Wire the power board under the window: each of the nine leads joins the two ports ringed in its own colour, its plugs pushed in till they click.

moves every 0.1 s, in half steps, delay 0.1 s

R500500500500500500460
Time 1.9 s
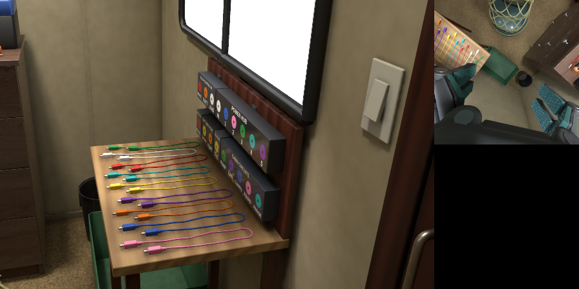C525 R384536591500600500434500576112e414470475

R500500500500500500460
R500500500500500500460
R500500500500500500460
R500498500500500500460
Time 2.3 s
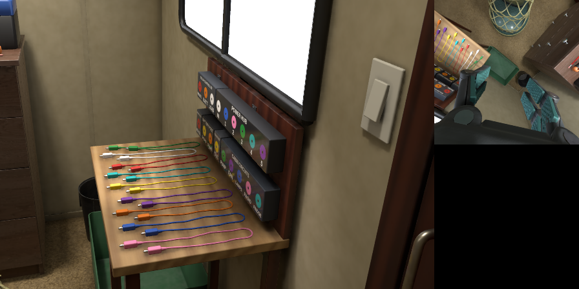C525 R384536591500600500434500576060e414470475

R500498500500500500466
hold
hold
hold
R500500496500498500500
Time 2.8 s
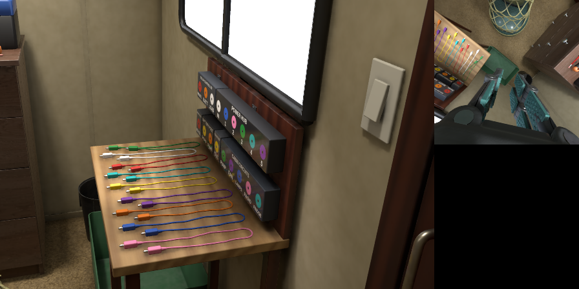C525 R384536591500600500434500576026e414470475

R504500492500494500500
R517500476500486500500
R529500459500476500500
R542500439500466500500e554524442
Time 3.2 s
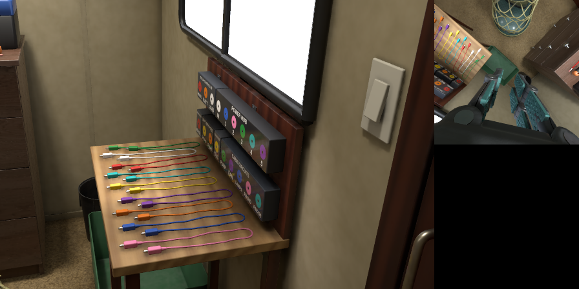C525 R388536586500600500427500568026e418471470

R552498426502456500500e568534428
R558500420502450500500e570540420
R561500416500450498500e566546418
R559502416500450498500e564550418
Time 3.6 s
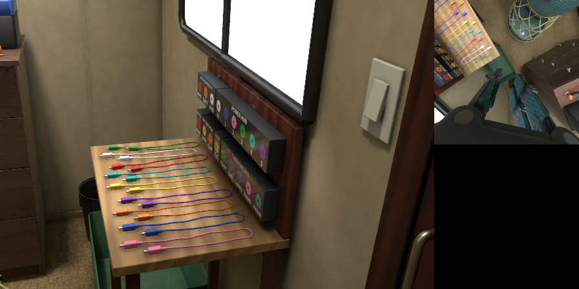C525 R400536569500600502408500539026e432479453

R559508416500450500500e562556418
R558522418500448500500e560562420
R558540418500448500500e558570420
R558558418500450500500e558580418
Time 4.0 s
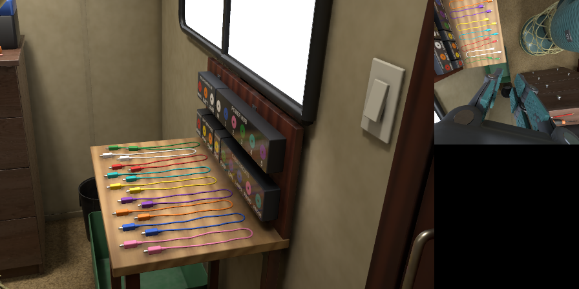C525 R412541551500600503400500502026e446493435

R559574416500450500500e557588416
R559582416500450500500e551594415
R559584416500450500500e543596413
R559584416500450500500e535600411
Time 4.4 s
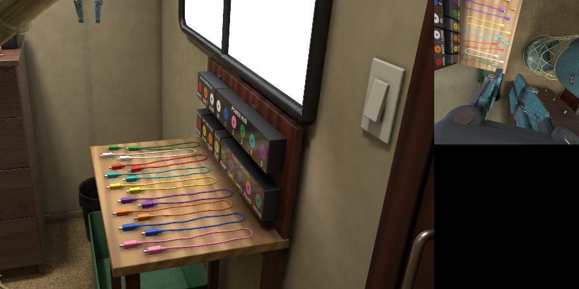C525 R425558533498600504406500465026e457513416

R559584416500450500500e525602411
R559586416500450500500e515604410
R558584418500448500500e507604410
R558582418500448500500e497600412
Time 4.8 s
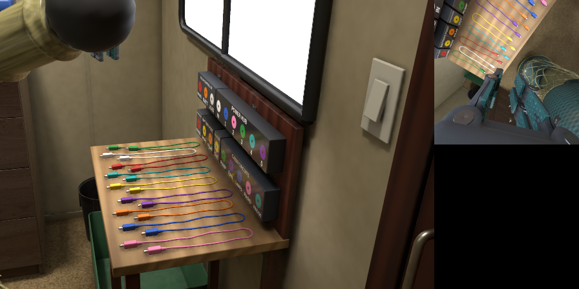C525 R437574517497600504422500437026e460530401

R559584416500450500500e487598414
R559584416500450500500e479598413
R559584416500450500500e472598419
R558582418500450500500
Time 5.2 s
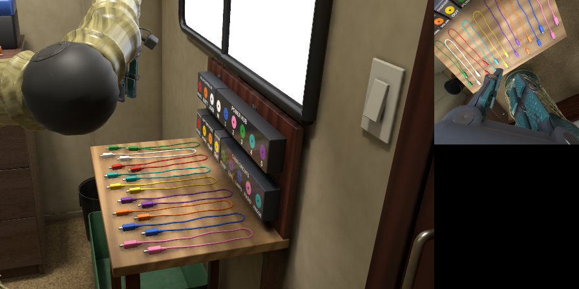C525 R451595496495600503456500410026e456558377

R558584418500450500500
R558584418498450500500
R561584416498448500500
R560582418500448500500
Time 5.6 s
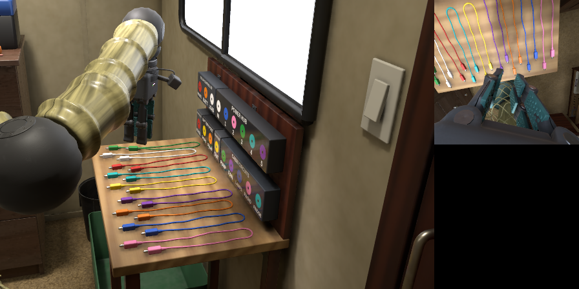C525 R464613479493600501492500400026e447575362

R561584416500450500500
R554584424498454500500
R546584437498462500500
R533578457500474498500
